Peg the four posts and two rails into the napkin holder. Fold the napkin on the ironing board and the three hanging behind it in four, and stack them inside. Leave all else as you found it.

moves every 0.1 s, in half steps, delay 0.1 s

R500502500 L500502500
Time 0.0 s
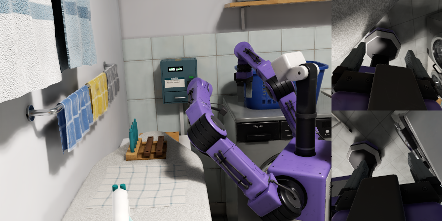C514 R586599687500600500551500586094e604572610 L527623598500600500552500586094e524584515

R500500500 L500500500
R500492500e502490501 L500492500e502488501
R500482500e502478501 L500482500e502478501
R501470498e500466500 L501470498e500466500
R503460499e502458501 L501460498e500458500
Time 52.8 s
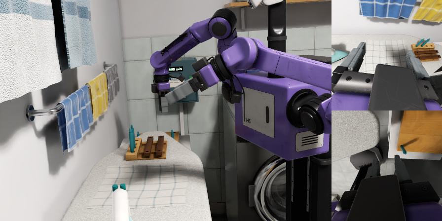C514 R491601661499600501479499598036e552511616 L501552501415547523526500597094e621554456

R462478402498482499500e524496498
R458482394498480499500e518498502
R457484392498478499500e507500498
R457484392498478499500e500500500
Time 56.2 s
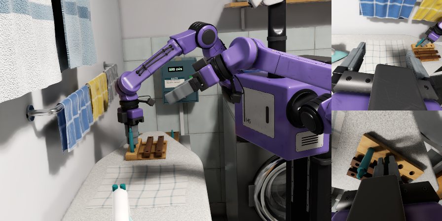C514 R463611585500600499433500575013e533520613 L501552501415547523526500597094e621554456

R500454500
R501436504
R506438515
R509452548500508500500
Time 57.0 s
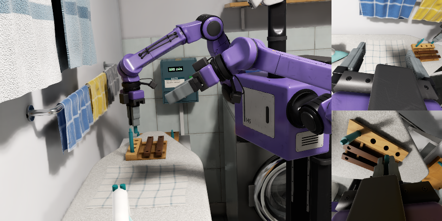C514 R465597600499600499440500580013e540513621 L502552501415547523526500597094e621554456

R507508615502518501500
R507508615502518501500
R509508615502518501500
R508508617500518500500
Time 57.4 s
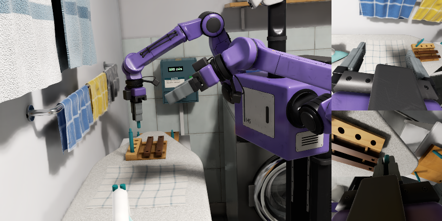C514 R466598621499600499450500587013e542510629 L501552501415547523526500597094e621554456

R508508617500518500500
R506508616503518499500 L500502500
R507508615503520499500
R507510615503520499500e495502521
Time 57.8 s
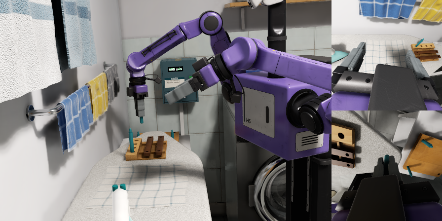C514 R467599643500600499460501592013e543509637 L501552501415547523526500597094e621554456

R507508615500518500500e487504500
R506508616502518501500e477510481
R507508615502518501500e467514478
R507508615502518501500e464516494
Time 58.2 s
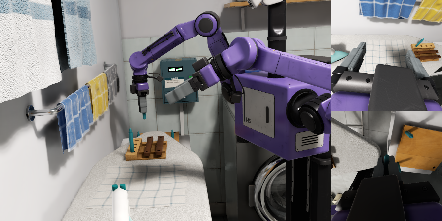C514 R468600664500600499472501596013e541510640 L502552501415547523526500597094e621554456

R505508614502518501500e467516520
R502516617502518501500e467518546
R497526618502518501500e464524560
R493532618500516500500e461530565
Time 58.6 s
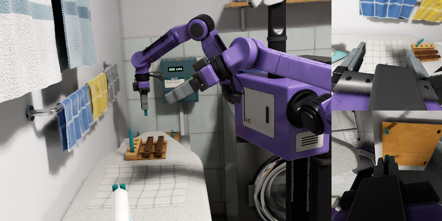C514 R469602685500600499483501599013e534513642 L502552501415547523526500597094e621554456

R489534617502516501500e461536569
R490534615502516501500e463540570
R490532615502516501500e467544571
R492532616502516501500
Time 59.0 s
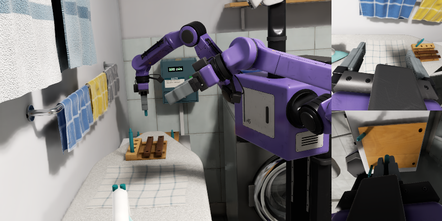C514 R467607704500600499492500600013e527520655 L501552501415547523526500597094e621554456

R490536615502516501500
R484548600502514501500
R477560583499510502500
R473568571499506502500
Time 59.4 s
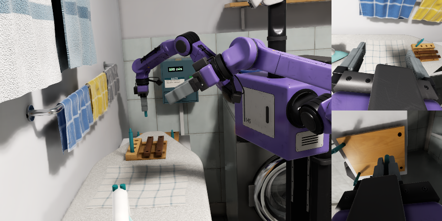C514 R465615726500600500503500600013e521530669 L502552501415547523526500597094e621554456

R473572565501504503500
R479576548502504501500
R486578529
R492566512
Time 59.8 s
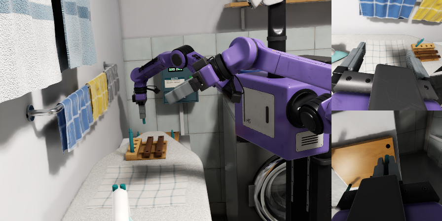C514 R461628737500600500505500600013e516545679 L501552501415547523526500597094e621554456

R497552503
R498540499
R499536497
R498524499
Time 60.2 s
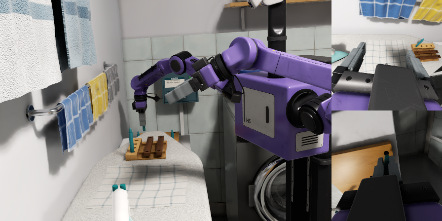C514 R461636738500600500506500600013e515552682 L501552501415547523526500597094e621554456

hold
R500504500
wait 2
R498504499
R498508499
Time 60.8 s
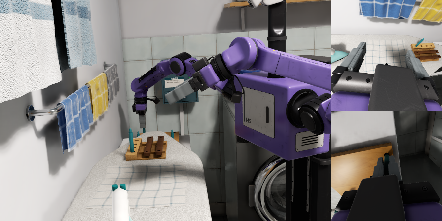C514 R460639738500600500506500600013e514553682 L501552501415547523526500597094e621554456

R498512499
R499514497
R501516498
R500518500
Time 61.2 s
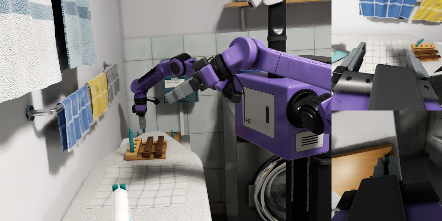C514 R460641738500600500506500600013e514554682 L501552501415547523526500597094e621554456

R500518500
R500518500
R500518500
R500518500
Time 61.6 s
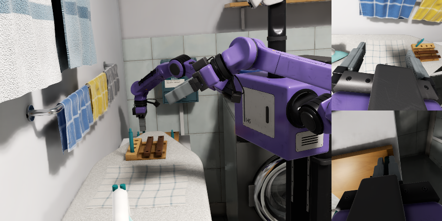C514 R460644738500600500506500600013e513556683 L501552501415547523526500597094e621554456

R500516500
R500516500
R500514500
R500518500
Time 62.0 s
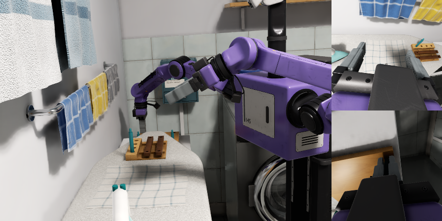C514 R460646738500600500506500600013e513557683 L502552501415547523526500597094e621554456

hold
hold
R502510501
R502504501498500499523
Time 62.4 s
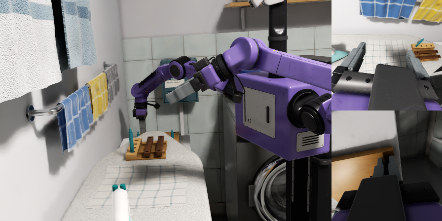C514 R460646738499600500505500600013e513558683 L502552500415546523526500597094e621554456

hold
R500502500500500500500
hold
hold
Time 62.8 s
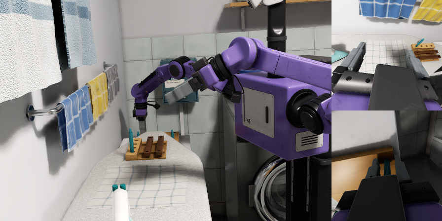C514 R460646738500600500506500600036e513557683 L501552501415547523526500597094e621554456

R500498500
R499490502
R500460500
R500428500
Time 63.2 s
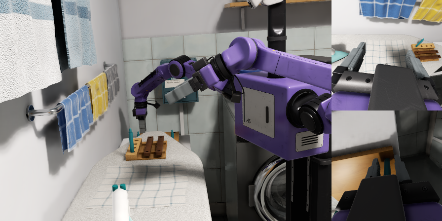C514 R460645738499600500506500600036e513556683 L501552501415547523526500597094e621554456

R501404498
R503404499
R500436500
R499472502
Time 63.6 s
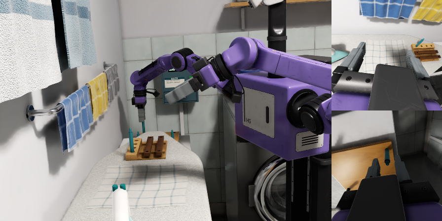C514 R460628738499600500506500600036e516548681 L502552501415547523526500597094e621554456

hold
hold
hold
R505480485
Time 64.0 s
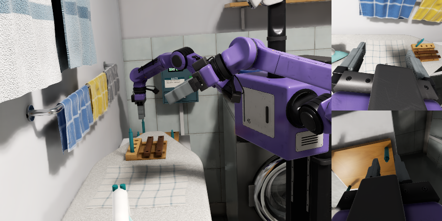C514 R460626738499600500506500600036e517547681 L501552501415547523526500597094e621554456

R509458469
R512442460
R514442454
R514452435500494500500
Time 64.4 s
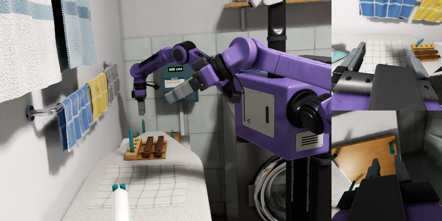C514 R461619733499600500506500600036e518540677 L501552501415547523526500597094e621554456

R513462414498488499500
R513470396498486499500
R512472392498484499500
R513472390501484498500
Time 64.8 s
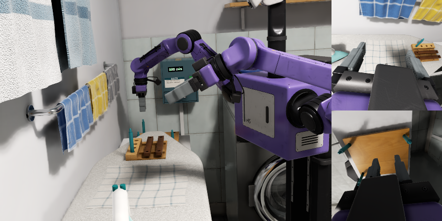C514 R464612720499600500500500600036e523528667 L501552501415547523526500597094e621554456

R512472392501484498500e529452428
R514472393498484499500e531456428
R512472392498484499500e536462432
R513472390498484499500e539466437
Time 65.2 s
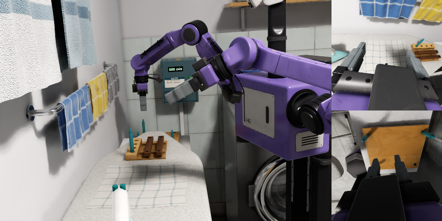C514 R466606700499600501490499600036e528518654 L501552501415547523526500597094e621554456

R513474390498484499500e537472435
R507478388498484499500e527480423
R500482386498484499500e521488422
R494486384499484497500
